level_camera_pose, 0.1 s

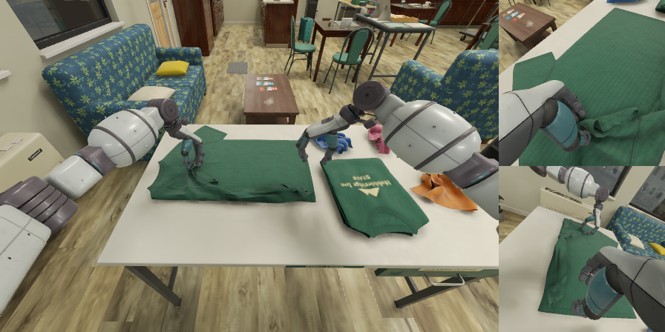R 235 484 523, 1 99 -15, -93 6 35, 45, tips 22 25 154, 30 91 154, 6 91 154. L -243 599 607, -1 85 -52, -43 -47 -77, 31, tips 21 -32 153, 30 -84 155, 6 -83 155. Base. Head 0 45. Camera 1435, 0 71 71, 100 0 0
R559621381501599485407506535045t500500500i500500500m500500500 L439650402499585448457453423031t500500500i500500500m500500500 B500500500 E500500

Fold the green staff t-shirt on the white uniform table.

Ri500501500m500500499 L439648402499586449458454422031
